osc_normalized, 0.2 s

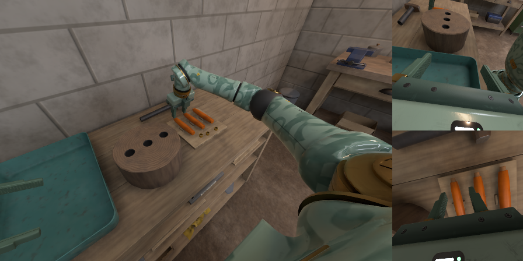R 669 -299 74, 28 2 -96, 10 -99 1, 48. L 470 164 148, 1 -91 -42, -100 1 -3, 110. Base. Head -36 43. Camera 184 -48 464, 59 -43 -68, -58 -81 0

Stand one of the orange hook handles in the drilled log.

[0.019, 0.029, -0.086, 0.000, 0.000, 0.000, 0.12, 0.000, 0.000, 0.000, 0.000, 0.000, 0.000, -1.00, 0.000, 0.000, 0.000, 0.000, 0.000]
